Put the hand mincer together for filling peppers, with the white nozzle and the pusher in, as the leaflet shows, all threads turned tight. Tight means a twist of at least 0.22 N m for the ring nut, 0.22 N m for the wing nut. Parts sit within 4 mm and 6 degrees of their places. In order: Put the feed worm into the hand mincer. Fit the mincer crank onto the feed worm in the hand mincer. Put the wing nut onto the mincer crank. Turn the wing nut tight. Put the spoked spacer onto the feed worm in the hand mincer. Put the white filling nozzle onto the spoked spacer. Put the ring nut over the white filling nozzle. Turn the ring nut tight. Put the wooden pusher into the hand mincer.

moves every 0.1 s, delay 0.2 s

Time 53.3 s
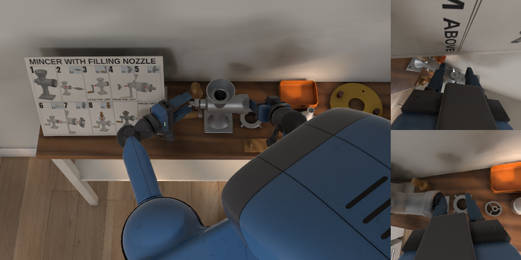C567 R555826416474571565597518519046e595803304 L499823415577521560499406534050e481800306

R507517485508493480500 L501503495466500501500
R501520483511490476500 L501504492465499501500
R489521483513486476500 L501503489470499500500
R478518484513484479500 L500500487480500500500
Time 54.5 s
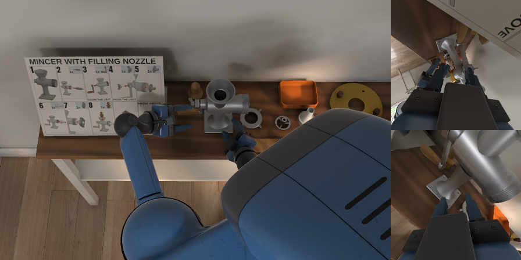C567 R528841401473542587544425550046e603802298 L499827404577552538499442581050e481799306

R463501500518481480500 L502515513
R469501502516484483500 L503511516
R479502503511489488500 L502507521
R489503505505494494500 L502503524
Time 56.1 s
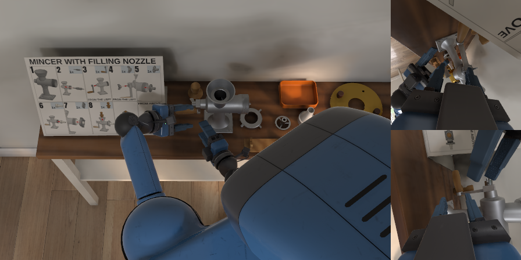C567 R509842401456527586499404529046e596803305 L499828404577552538499442581050e481799306

L502515513
L502511516
L502508522
L502502524
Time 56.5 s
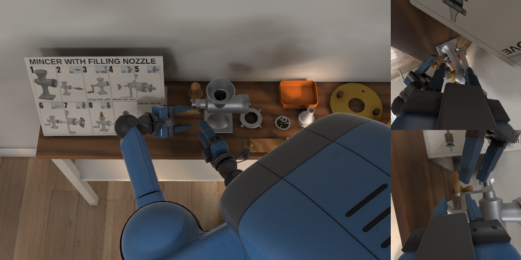C567 R509841399456526586499404529046e596803305 L499830406578550538501440580047e480798310

L502496524
L502486511
L502480497
L502479487
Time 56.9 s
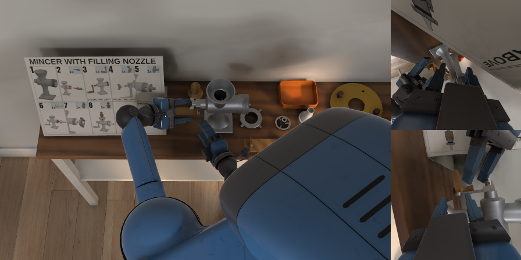C567 R509842402456527586500405530046e597803305 L500829413577552537500442582049e479797315

L502484484
L502492485
L501503485
L500509487
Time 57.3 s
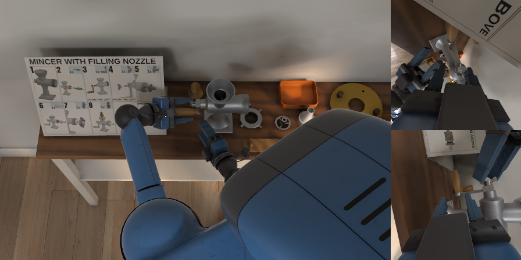C567 R509841401456526586500404529046e597803305 L500823407576552537500442581050e480798310

L500513489
L500517495
L501520503
L502519509
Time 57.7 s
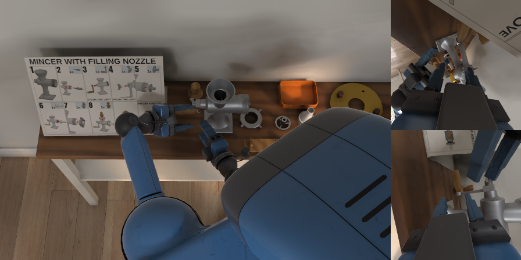C567 R509842401456527586499404529046e596803305 L500827404577552538499442581051e481799306

L502514513
L502512517
L502506521
L502501524
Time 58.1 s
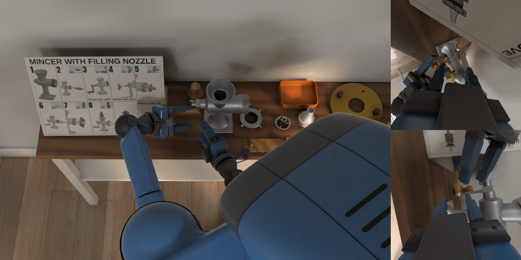C567 R509841399456526586499404529046e596803305 L499831406578550538500440580048e480798310

R500503506 L503496525
L503489522
L503480515
L504475499
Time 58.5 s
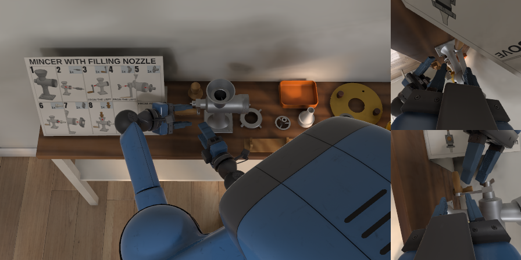C567 R509841400456526586499404529046e596803304 L499830410577553536502442582046e479797313

L504483485
L504489482
L503498481
L501509486
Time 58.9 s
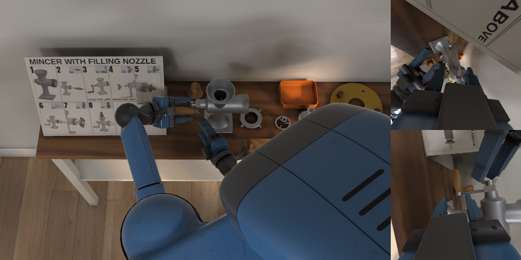C567 R509841401456526586500404529046e596803305 L500823408576553537500442582050e480798310

L500514492
L500518498
L501520504
L502518509
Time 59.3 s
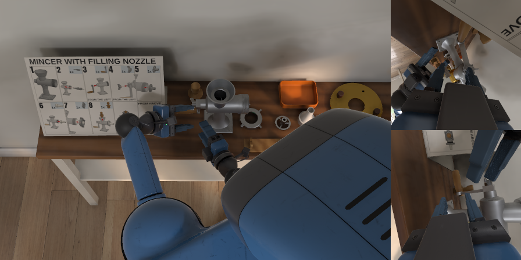C567 R509842401456527586499404529046e596803305 L500828404577552538499442581050e481799306

L502514513
L502512518
L502506522
L502502524
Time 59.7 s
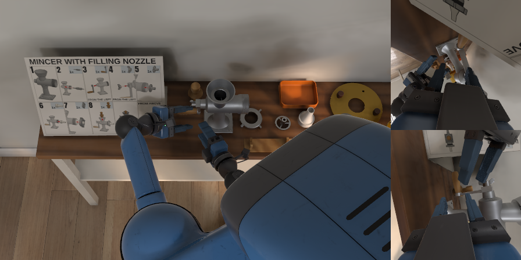C567 R509841399456526586499404529046e596803305 L499830406578550538500439579048e480798310

L502496525
L503490522
L503481516
L504476506
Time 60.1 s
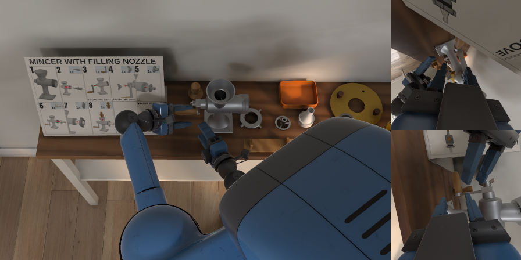C567 R509842401456527586499404529046e596803304 L499830410577554535502443582045e479797313

L505478500
hold
hold
hold
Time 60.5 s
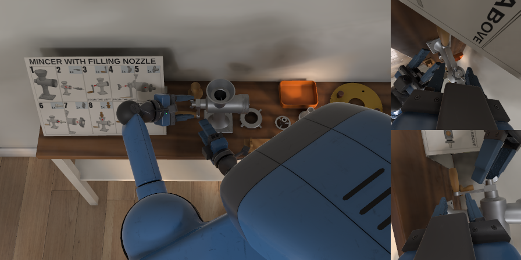C567 R510841401456526586500404529046e597803305 L501824410576553537500442582050e480797313

hold
hold
R500501501 L499500501
R500500501 L499499501
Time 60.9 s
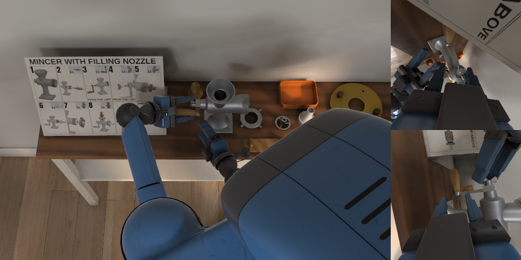C567 R509842401456527586499404529046e596803305 L500825411577552537500442582050e480797313

L499500501
hold
hold
hold
